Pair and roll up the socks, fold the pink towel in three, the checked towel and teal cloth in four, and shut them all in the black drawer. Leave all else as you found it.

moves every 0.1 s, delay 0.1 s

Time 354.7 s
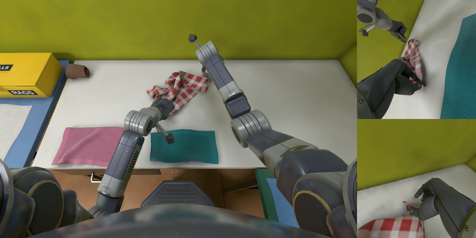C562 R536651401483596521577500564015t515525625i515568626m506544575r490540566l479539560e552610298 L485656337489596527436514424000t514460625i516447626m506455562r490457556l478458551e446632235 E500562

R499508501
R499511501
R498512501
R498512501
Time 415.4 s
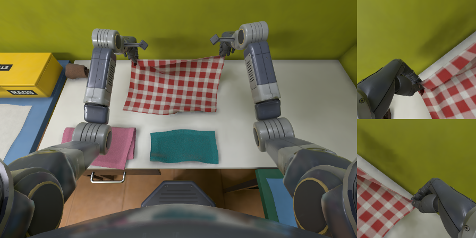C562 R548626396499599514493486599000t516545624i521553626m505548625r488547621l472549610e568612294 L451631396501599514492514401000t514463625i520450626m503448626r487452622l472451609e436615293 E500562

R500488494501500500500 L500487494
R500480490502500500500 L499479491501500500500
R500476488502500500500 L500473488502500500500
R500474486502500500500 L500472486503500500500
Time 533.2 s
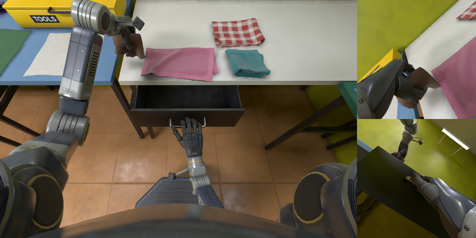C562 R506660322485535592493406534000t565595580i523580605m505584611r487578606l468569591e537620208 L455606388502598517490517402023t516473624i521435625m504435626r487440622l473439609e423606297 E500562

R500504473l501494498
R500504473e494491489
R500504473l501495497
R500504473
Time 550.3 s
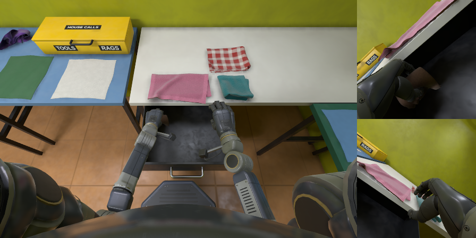C562 R535649333491574566490433574045t515517625i521577626m504577626r488577622l473579609e556620205 L475691350504593536490536407023t516473624i521435625m504435626r487440622l473439609e452631235 E500562

L500505499
L500509498
L499510497
L500509494499500500500
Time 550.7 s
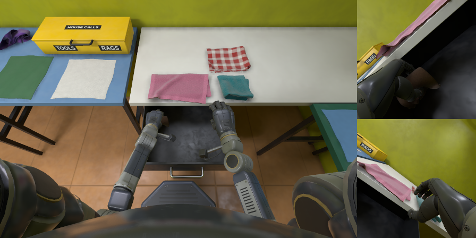C562 R535649333491574566490433574045t515517625i521577626m504577626r488577622l473579609e556620205 L475694349504593536490536407023t516473624i521435625m504435626r487440622l473439609e453631235 E500562

L500508492498500500500
L500507489498500500500
L500506488497500500500
L500505488496500501500
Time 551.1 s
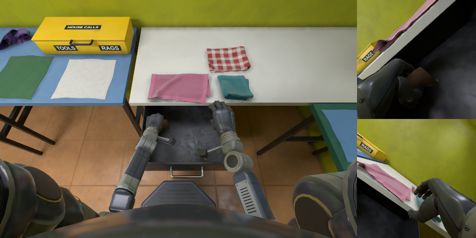C562 R535649333491574566490433574045t515517625i521577626m504577626r488577622l473579609e556620205 L475698346504594533490533406023t516473624i521435625m504435626r487440622l473439609e454631234 E500562

L500505489495500501500
L500504490495500500500
L500503491496500500500
L500502493497500501500
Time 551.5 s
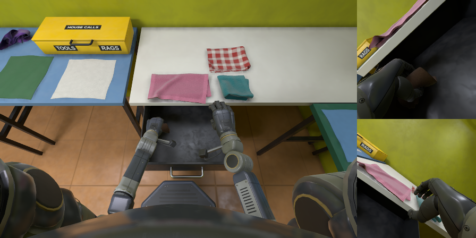C562 R535649333491574566490433574045t515517625i521577626m504577626r488577622l473579609e556620205 L476700340503597526490526404023t516473624i521435625m504435626r487440622l473439609e454630231 E500562

L500501495
hold
L500500499
hold
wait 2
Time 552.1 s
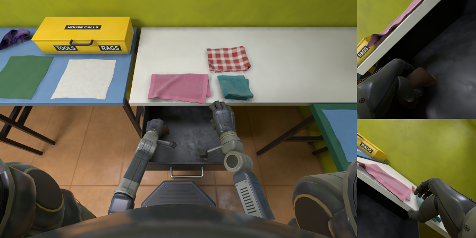C562 R535649333491574566490433574045t515517625i521577626m504577626r488577622l473579609e556620205 L475701339502597524489524404023t516473624i521435625m504435626r487440622l473439609e454630231 E500562

hold
L500501499497500500500
L500502499494500500500
L500502500493500501500
L500502500494500501500
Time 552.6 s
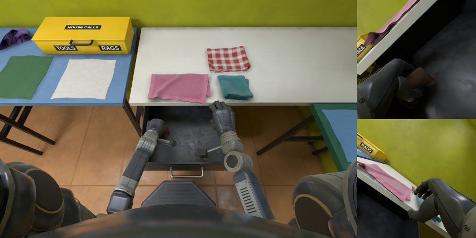C562 R535649333491574566490433574045t515517625i521577626m504577626r488577622l473579609e556620205 L476702339502598517489517402023t516473624i521435625m504435626r487440622l473439609e451631233 E500562

L500501499496500500500
L500500499
hold
hold
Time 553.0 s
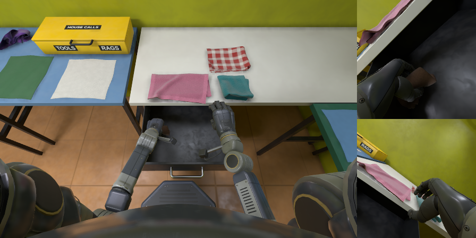C562 R535649333491574566490433574045t515517625i521577626m504577626r488577622l473579609e556620205 L475702339502599514489514402023t516473624i521435625m504435626r487440622l473439609e450631235 E500562

hold
hold
hold
L499500500
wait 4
Lt499503502i500495502m500495501r500494502l499494501
Lt499520502i500478502m499479502r500479504l498477501
Lt500533500i500468500m500468501r500461501l498468498
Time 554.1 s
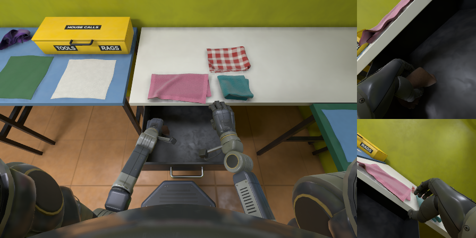C562 R535649333491574566490433574045t515517625i521577626m504577626r488577622l473579609e556620205 L475702339502599514489514402026t515474625i521434626m504434626r487439622l472437610e450631235 E500562

Lt500532497i500468497m500467498r500465498l500471494
Li500480496r500476496l501481493
Lr500489498l502489494
Lt500503499r500495499
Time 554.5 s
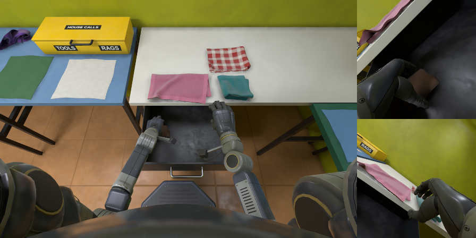C562 R535649333491574566490433574045t515517625i521577626m504577626r488577622l473579609e556620205 L475702339502599514489514402096t515510624i521397625m504395626r487396622l471401605e450631235 E500562

Li500497499m500499500
hold
hold
hold
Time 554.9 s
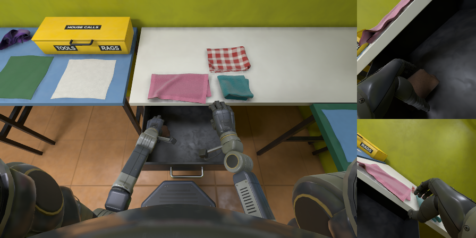C562 R535649333491574566490433574045t515517625i521577626m504577626r488577622l473579609e556620205 L475702339502599514489514402096t515512623i521397625m504394625r487393622l473399604e450631235 E500562

hold
hold
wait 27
L500499501501500500500
L499498504503499500500
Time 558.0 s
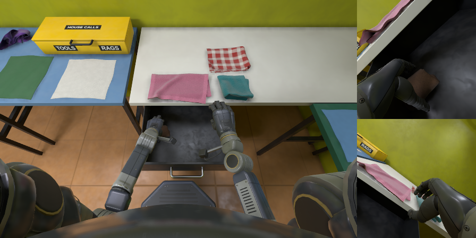C562 R535649333491574566490433574045t515517625i521577626m504577626r488577622l473579609e556620205 L475702339502599514489514402096t515512623i521396625m504394625r487393622l473399604e450631235 E500562

L498496508505498500500
L498496510506498500500
L498496511507498499500
L499496511507499499500
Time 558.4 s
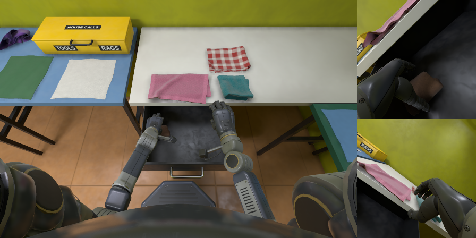C562 R535649333491574566490433574045t515517625i521577626m504577626r488577622l473579609e556620205 L475701343501598520492520402096t515512623i521396625m504394625r487393622l473399604e449632236 E500562

L500496511507499500500
L500496512507500500500
L499496511507500499500
L499496511507500499500
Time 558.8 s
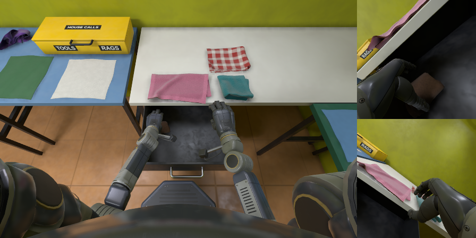C562 R535649333491574566490433574045t515517625i521577626m504577626r488577622l473579609e556620205 L474699349502595531493531405096t515512623i521396625m504394625r487393622l473399604e447632239 E500562

L500497511506500499500
L500497511506500499500
L500497510506500500500
L500497509506500500500
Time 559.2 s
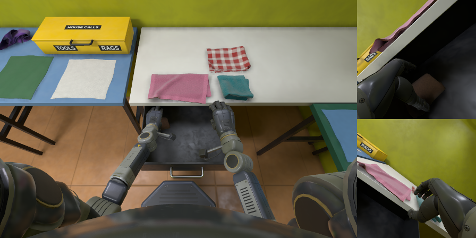C562 R535649333491574566490433574045t515517625i521577626m504577626r488577622l473579609e556620205 L474698354503592540493540409096t515512623i521396625m504394625r487393622l473399604e443632244 E500562

L501497507505500499500
L500498504
hold
L500499500501500500500
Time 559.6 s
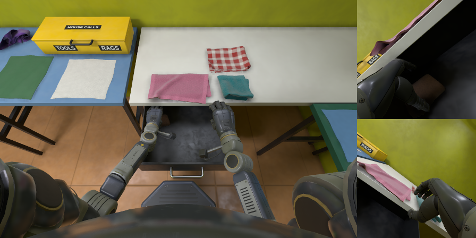C562 R535649333491574566490433574045t515517625i521577626m504577626r488577622l473579609e556620205 L475697357503589545493545411096t515512623i521396625m504394625r487393622l473399604e441632246 E500562

hold
hold
hold
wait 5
L500498491499500500500
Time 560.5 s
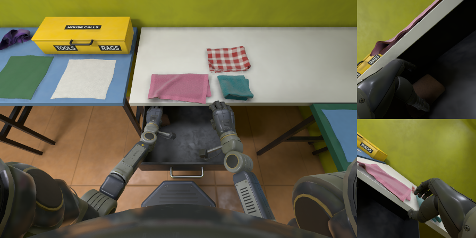C562 R535649333491574566490433574045t515517625i521577626m504577626r488577622l473579609e556620205 L475697358503589546493546411096t515512623i521396625m504394625r487393622l473399604e441632246 E500562

L500497482
L501494474498500500500e531497465
L502490469497500500500e534492463
L502486471e527490466
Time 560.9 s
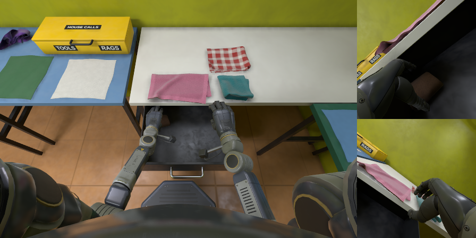C562 R535649333491574567490433574045t515517625i521577626m504577626r488577622l473579609e556620204 L475695349503590543493543410096t515512623i521396625m504394625r487393622l473399604e453630232 E500562

L500481478e510492472
L501476480e492494475
L501470480e484494476
L501466484e483494480
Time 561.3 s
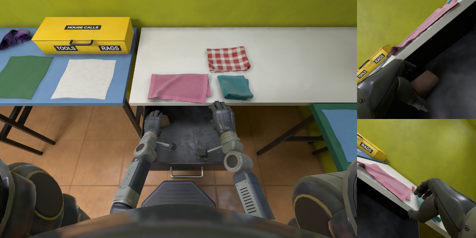C562 R535649333491574566490433574045t515517625i521577626m504577626r488577622l473579609e556620205 L475686339504590542493543410096t515512623i521396625m504394625r487393622l473399604e453627220 E500562

L502464488501500500500e485495485
L502464493503502500500e488496488
L501465496505503500500e490496489
L501465497507504499500
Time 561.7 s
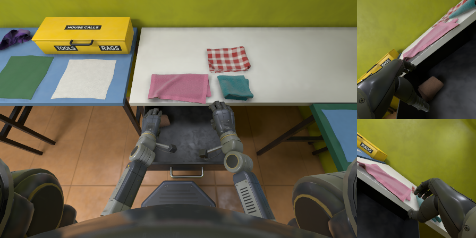C562 R535649333491574567490433574045t515517625i521577626m504577626r488577622l473579609e556620205 L476672335504590544492544411096t515512623i521396625m504394625r487393622l473399604e448626215 E500562

L501465497507504499500
L500467498507504499500
L500470498506504499500
L500477499504503500500
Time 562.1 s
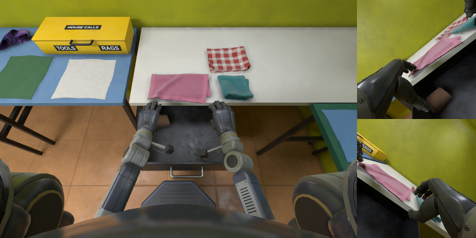C562 R535649333491574567490433574045t515517625i521577626m504577626r488577622l473579609e556620205 L476657334508585553488553416096t515512623i521396625m504394625r487393622l473399604e443624212 E500562

L500484500503501500500
L500491500
hold
hold
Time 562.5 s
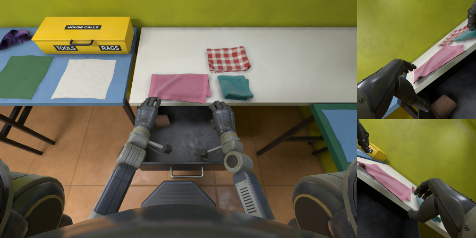C562 R535649333491574566490433574045t515517625i521577626m504577626r488577622l473579609e556620205 L476650334510582556486557419096t515512623i521396625m504394625r487393622l473399604e441623211 E500562

hold
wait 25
R499500504499500500500t500503500i500498500m500499500r500498500l500498500
R497501510498501500500t500508499i500495499m500497499
R495503517498502500500t500504499i500497499m500498499r500498500
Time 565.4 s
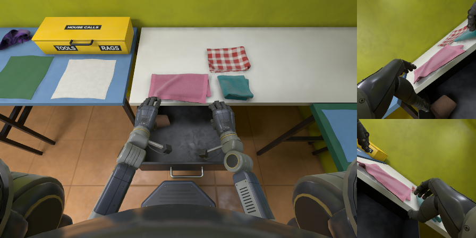C562 R535649334491575566490433574044t515518625i521576626m504577626r488577622l473579609e555620205 L476649334510582556486557419096t515512623i521396625m504394625r487393622l473399604e441623211 E500562

R493505522497502500500t500499500i501500500m500499500
R493506523497501500500i500502500 L500500499500501500500
R494507522497502499500
R494508521497502499500
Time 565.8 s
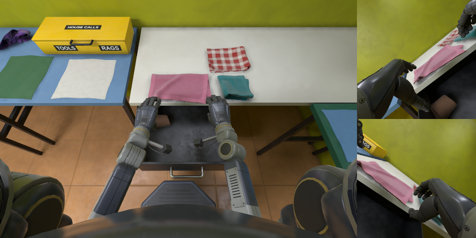C562 R532652344493578563492437577040t515520624i521574625m504575625r488575622l473577609e540625216 L477650334510582556485557419096t515512623i521396625m504394625r487393622l473399604e440623211 E500562

R495509521497502500500
R494511521498502500500
R494512521498501500500
R496514518498501500500
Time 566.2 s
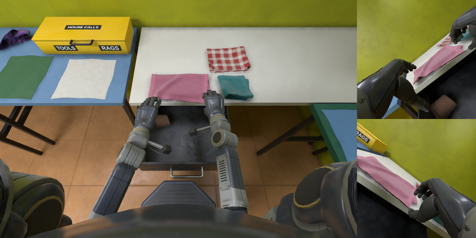C562 R529657354496581559494441580040t515520624i521575625m504575625r488575622l473577609e534628227 L476650334510582556485557419096t515512623i521396625m504394625r487393622l473399604e440623211 E500562

R497516514498501500500
R498516508
R499516502
R499513499
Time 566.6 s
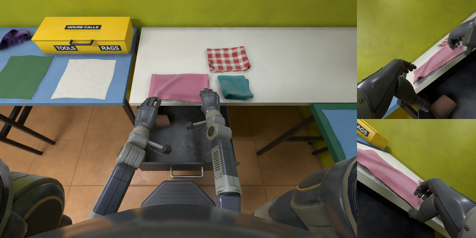C562 R529664359497582557494443582040t515520624i521575625m504575625r488575622l473577609e535629232 L477650334510582556485557419096t515512623i521396625m504394625r487393622l473399604e440623211 E500562

R500508498
R500504499
hold
Rm500499500
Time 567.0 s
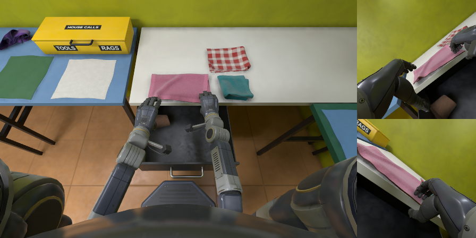C562 R528668359496582557495442582040t515520624i521575625m504575625r488575622l473577609e536629232 L476650334510582556485557419096t515512623i521396625m504394625r487393622l473399604e440623211 E500562

hold
Ri500499501
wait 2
R500501497
R500501496
R500501494m500498499
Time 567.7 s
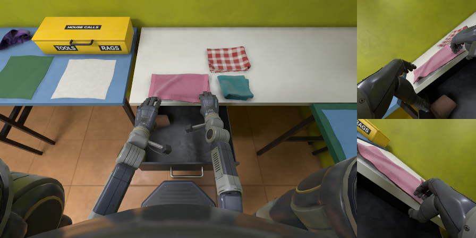C562 R528668358497582558494442582041t515519624i521575626m504575626r488575622l473577609e536629231 L477650334510582556485557419096t515512623i521396625m504394625r487393622l473399604e440623211 E500562

R500501492i501499499
R500500491
R500500492
R501500494i500498500m500498500
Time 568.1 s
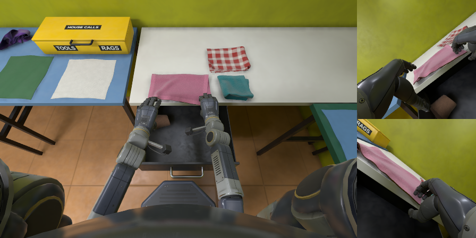C562 R528668355496582557495442582040t515519624i522575625m504575625r488575622l473577609e536629228 L476650334510582556485557419096t515512623i521396625m504394625r487393622l473399604e440623211 E500562

R501500496
hold
hold
Rm500497500
Ri499499500
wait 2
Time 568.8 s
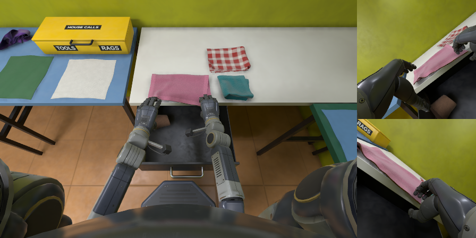C562 R528668354496582557494442582040t515519624i521574626m504574625r488575622l473577609e537628228 L477650334510582556485557419096t515512623i521396625m504394625r487393622l473399604e440623211 E500562

hold
R500500500t500505500i500494500m500494500r500495500l500495500
R500499501
R500498501t500505500i500494500m500494500r500495500l500495500
R500498501t500504500i500493499m500494499r500495500l500495500
